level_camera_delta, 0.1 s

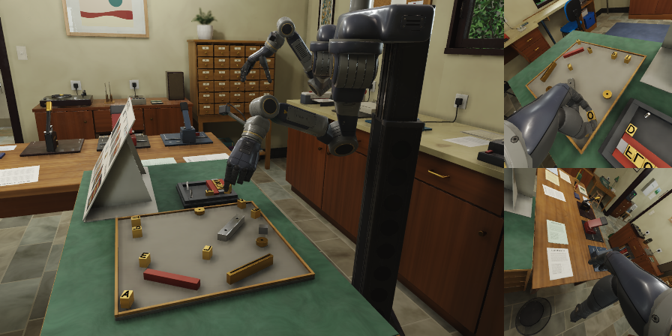R 20 134 1558, 0 100 0, -96 0 29, 96, tips 15 -12 123, 21 106 124, 4 106 125, -13 107 122, -28 104 102. L -59 366 937, -29 94 16, 19 -11 98, 8, tips 15 -30 124, 15 -61 126, 6 -44 63, -10 -42 56, -22 -41 51. Base. Camera 446, 1 32 95, 100 -2 0

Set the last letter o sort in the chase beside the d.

R500500500t500500500 L471499531504548499492t501485496i502515495m500500500r499498499l500499499 B500500500
